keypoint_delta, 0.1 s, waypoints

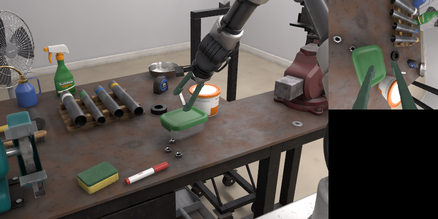R 43 475 1036, -34 80 50, -44 -60 66, 50. Camera 593, -2 44 90, 100 4 0

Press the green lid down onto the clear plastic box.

R501501499498499502499498501
